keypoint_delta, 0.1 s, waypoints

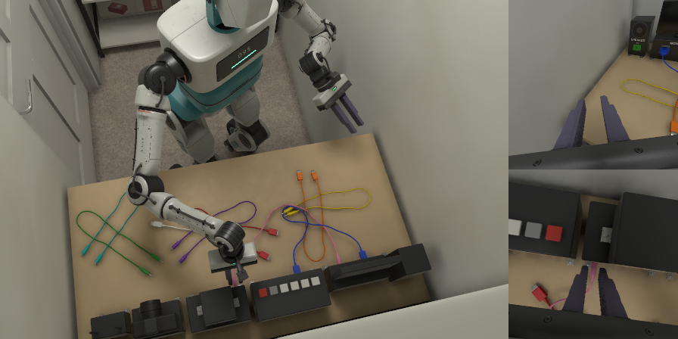R 18 1367 195, 7 96 -28, -98 1 -22, 19. L 409 1305 687, 64 50 -58, -67 -1 -74, 28. Base. Camera 2255, 5 93 37, 100 -5 0

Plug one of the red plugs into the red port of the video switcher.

R509473520509500507512500495 L500499500497502497503502504 B500500500
